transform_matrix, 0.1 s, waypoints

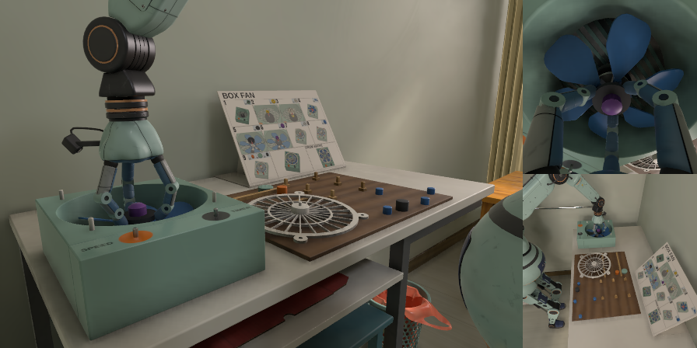R 477 289 72, -1 -1 -100, 33 -94 0, 47, tips 0 -30 146, 31 12 146, -24 19 145. Base. Camera -65 481 255, 75 -62 -22, -64 -77 -2
matrix: 0.943 0.334 -0.010 0.477 0.333 -0.943 -0.005 0.289 -0.011 0.002 -1.000 0.072; gripper: 0.047; thumb: 0.000 -0.030 0.146; index: 0.031 0.012 0.146; middle: -0.024 0.019 0.145
base: 0.000 0.000 0.000

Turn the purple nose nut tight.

matrix: 0.914 0.406 -0.007 0.480 0.406 -0.914 0.001 0.289 -0.006 -0.003 -1.000 0.072; gripper: 0.032; thumb: 0.001 -0.003 0.134; index: -0.010 0.005 0.126; middle: -0.007 -0.009 0.131
base: 0.000 0.001 0.000
